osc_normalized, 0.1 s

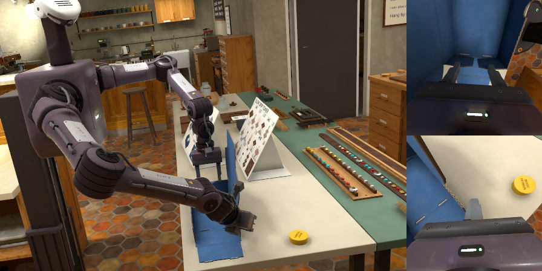R 574 -193 41, 43 55 -71, 80 -60 2, 0. L 477 105 87, 1 0 -100, -100 -1 -1, 66. Base. Camera 451 -1228 687, 2 95 -30, 99 -5 -11

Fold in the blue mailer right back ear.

[-0.094, 0.004, 0.002, 0.007, 0.046, -0.105, 1.00, 0.000, 0.000, 0.000, 0.000, 0.000, 0.000, -0.21, 0.000, 0.000, 0.000]
